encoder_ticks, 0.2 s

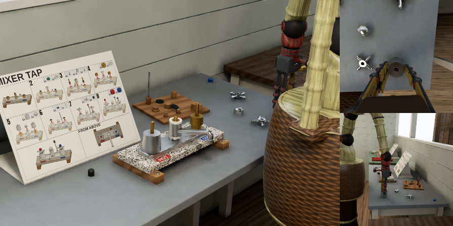R joints 32 16 43 103 0 17 -43, 407 -234 56, 0 0 -100, 18 -98 0, 49. Torso joints 294. Base. Camera -808 1242 810, 72 -57 -40, -60 -80 4
2412,2236,2538,3220,2048,2247,1564,49,294,0,0,2048

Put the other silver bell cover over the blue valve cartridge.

2412,2237,2538,3219,2048,2248,1564,40,294,0,0,2048
